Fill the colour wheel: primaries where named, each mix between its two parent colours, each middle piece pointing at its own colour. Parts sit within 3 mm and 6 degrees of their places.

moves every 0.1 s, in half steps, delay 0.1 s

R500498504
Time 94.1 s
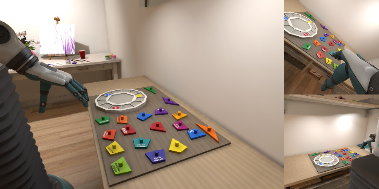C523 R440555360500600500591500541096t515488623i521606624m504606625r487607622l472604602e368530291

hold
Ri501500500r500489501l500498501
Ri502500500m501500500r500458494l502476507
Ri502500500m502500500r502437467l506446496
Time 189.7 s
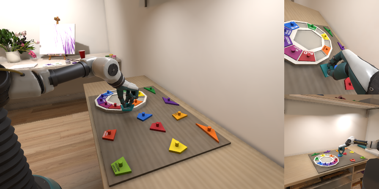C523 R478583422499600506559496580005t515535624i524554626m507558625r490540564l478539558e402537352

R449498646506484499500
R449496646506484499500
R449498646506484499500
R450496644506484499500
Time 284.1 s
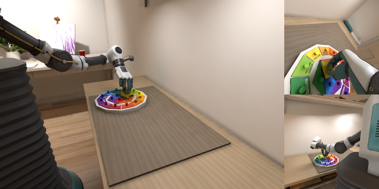C523 R475587464490599493562501421005t515536624i524556625m506557625r490540564l479539557e404534433

hold
hold
hold
hold
R498496499
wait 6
R497502498499504497500
R497508498500506496500
R496510500500506496500
R497506501
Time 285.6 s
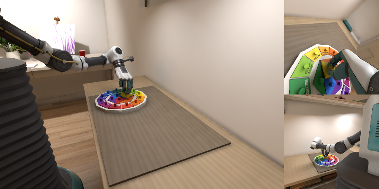C523 R475588464491599493560500420005t515536624i524556625m506557625r490540564l479539557e404534434

R502502501
R503500502501500498500
R500506500505500487500
R492512498510500476500
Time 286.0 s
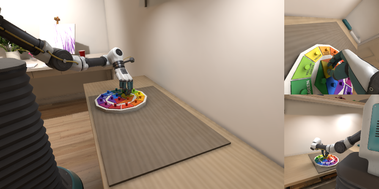C523 R476589464492599493559499419005t515536624i524556625m506557625r490540564l479539557e404534434

R489510496509500477500
hold
hold
hold
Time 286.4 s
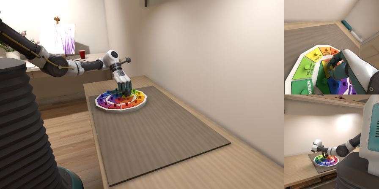C523 R475591464504600498559496419005t515536624i524555625m506557625r490540564l479539557e399539431

hold
Rt501501500i500499500
Rt501500500i500501500m500499500
R497494498t500498500i500502500m500502500
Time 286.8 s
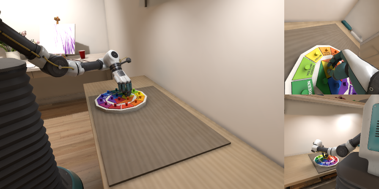C523 R475591464504600498559496419006t515536624i524555625m506557625r490540564l479539557e399539431

R498492499t500496500i500504500m500505500
R497486501t500492500i500509500m500509500r500500501l500500501
R497480501t500494500m500506500
R497472501l500500502
